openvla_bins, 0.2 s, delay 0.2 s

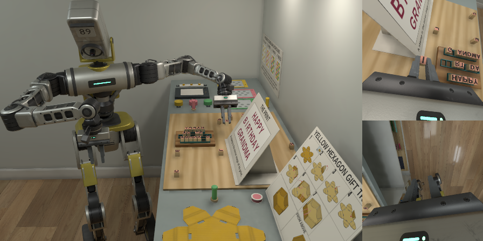R -313 147 1309, 3 90 43, -99 10 -14, 28. L 211 2 1616, 2 94 -33, -100 3 2, 15. Base. Camera 790, -3 -90 -43

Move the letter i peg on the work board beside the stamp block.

128 128 128 128 128 128 66 104 146 103 129 144 137 24 128 128 128
